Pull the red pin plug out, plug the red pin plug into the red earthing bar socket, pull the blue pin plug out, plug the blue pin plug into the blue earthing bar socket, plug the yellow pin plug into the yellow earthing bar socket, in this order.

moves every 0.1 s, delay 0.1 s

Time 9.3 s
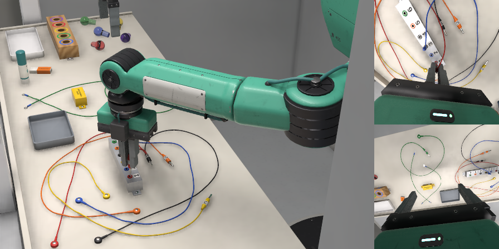C532 R453633575500600500534500406110e497615648 L469676495500600500594500465007e552616451

L501505500
L502509500
L502513500
L502514501
L502512501
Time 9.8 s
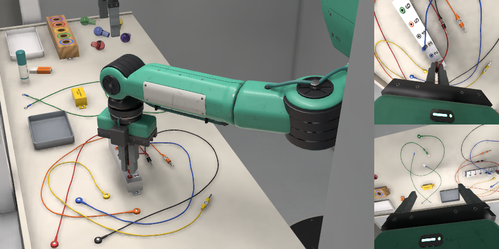C532 R453633575500600500534500406110e496615648 L469680495500600500594500465007e552618452

L503512501
hold
hold
L503503501
L503499501
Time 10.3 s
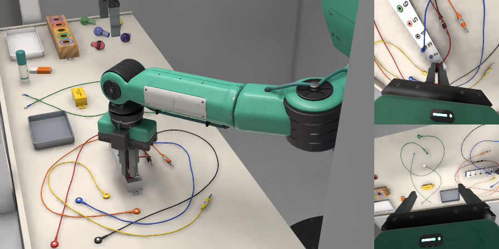C532 R453633575500600500534500406110e496615648 L469682495499600500594501465007e552619452

L503498501
hold
hold
hold
hold
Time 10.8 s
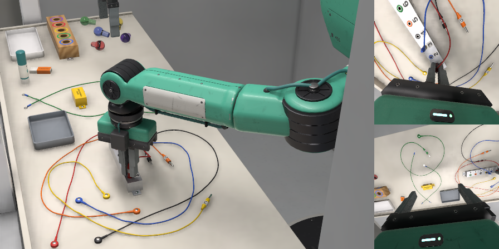C532 R453633575500600500534500406110e497615648 L469682495500600500594500465007e552619452

hold
hold
hold
L503498501500500500514
hold
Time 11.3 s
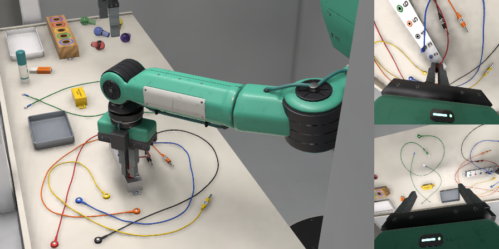C532 R453633575500600500534500406110e497615648 L469682495500600500594500465009e552619452

hold
L500495499
L500490499
L501482500
L501475501
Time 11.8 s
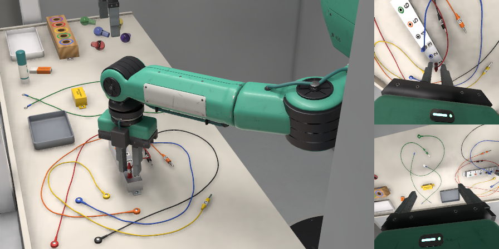C532 R453633575500600500534500406110e497615648 L469679495500600500594500465021e552617451

L499477506
L496485514
L493492521
L491497526
L493504523
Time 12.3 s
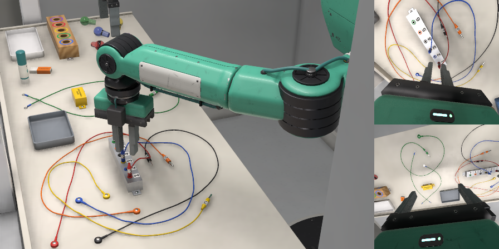C532 R453633575500600500534500406110e496615648 L467670502500600500594500465021e548613458

L496510515
L499516507
L501520502
L501519499
L501514499
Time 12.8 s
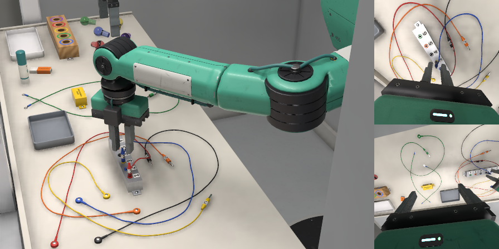C532 R453633575500600500534500406110e496615648 L465678508500600500594500465021e546617462

L501507500
L502502500
hold
hold
L501499499500500500478
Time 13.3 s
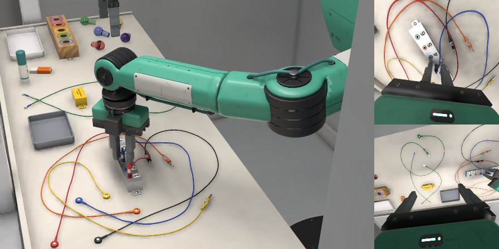C532 R453633575500600500534500406110e497615648 L465682509500600500594500465021e546619462

hold
hold
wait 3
L502494500
L502488500
L502482501
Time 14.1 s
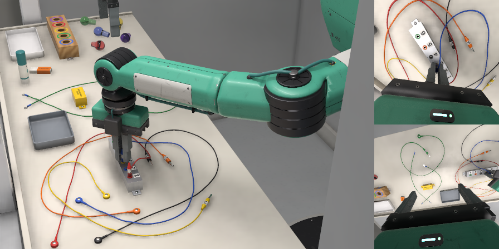C532 R453633575501600500534500406110e497615648 L464681508500600500594500465007e546618462

L502479501
L502487500
L502497499
hold
hold
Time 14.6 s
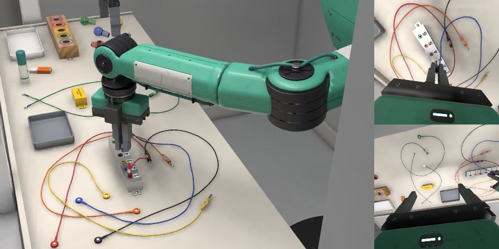C532 R453633575500600500534500406110e497615648 L465675509500600500594500465007e546615462

hold
hold
L503500496
L504500491
L506501487
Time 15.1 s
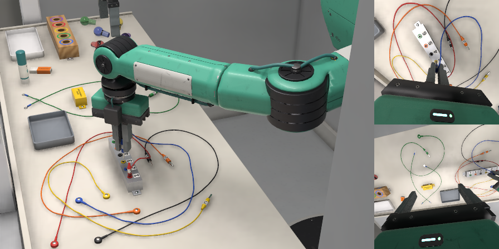C532 R453633575500600500534500406110e497615648 L465675507500600500594500465007e547616460

L507501485
L506501488
L503501494
L502501498
L501501499
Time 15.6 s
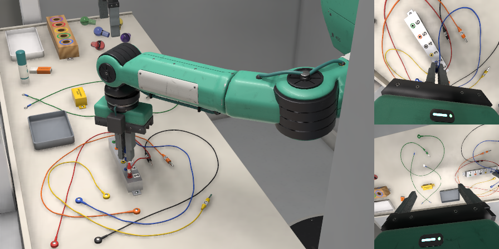C532 R453633575500600500534500406110e497615648 L467677502500600500594500465007e549616456

L501505500
L502509500
L502512500
L502513500
L502511500
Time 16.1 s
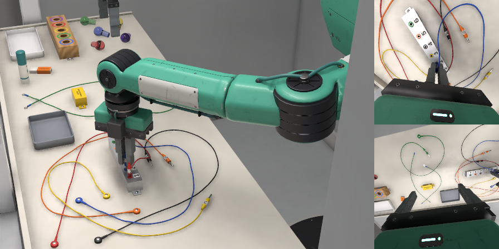C532 R453633575500600500534500406110e496615648 L467680502500600500594500465007e549618457

L502512500
hold
hold
L502503500
L502499500
